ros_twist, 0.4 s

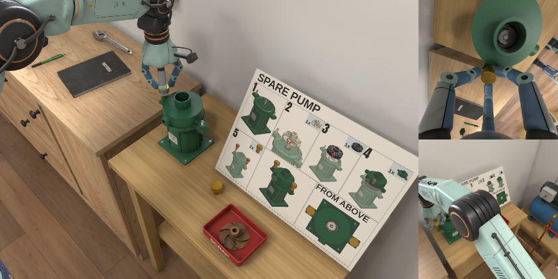R 580 218 956, -1 -1 -100, -100 -9 1, 28, tips 0 -22 146, 19 11 147, -19 11 147. Camera 274 -511 1625, 34 56 -75, 84 -54 -2

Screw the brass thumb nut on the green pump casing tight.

twist: {linear: {x: 0.000, y: 0.000, z: 0.000}, angular: {x: 0.00, y: 0.00, z: 0.00}}
gripper: {position: 0.009}
thumb: {thumb_x: 0.000, thumb_y: 0.041, thumb_z: -0.023}
index: {index_x: -0.052, index_y: -0.032, index_z: -0.034}
middle: {middle_x: 0.052, middle_y: -0.032, middle_z: -0.034}
